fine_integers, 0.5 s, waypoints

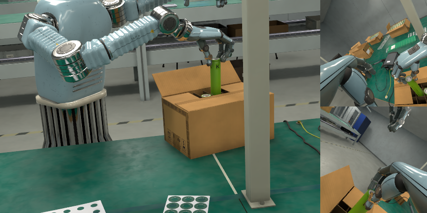R 585 106 260, 2 18 -98, 35 92 17, 26, tips 17 69 128, 25 111 127, 6 112 127, -11 106 123, -28 109 106. L 491 197 425, 0 0 -100, -100 0 0, 108, tips 16 -23 126, 25 -155 127, 6 -155 127, -11 -156 122, -28 -156 103. Camera 1466 -1260 631, -60 74 -30, 79 61 -7
58501,10645,25977,-5590,-30667,-2823,2610,1675,6916,12786,2512,11139,12728,646,11213,12746,-1117,10622,12263,-2800,10886,10639,49099,19702,42491,22197,-22211,-6,10800,1614,-2287,12635,2486,-15523,12732,650,-15514,12729,-1132,-15585,12244,-2791,-15572,10311

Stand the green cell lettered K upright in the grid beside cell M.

58280,10629,20353,-5598,-30824,-2936,1124,1810,8046,12544,2409,10343,12623,644,10673,12662,-1120,10604,12258,-2792,10871,10637,49072,19679,42519,22206,-22216,-1,10800,1614,-2287,12635,2486,-15523,12732,650,-15514,12729,-1132,-15585,12244,-2791,-15572,10311
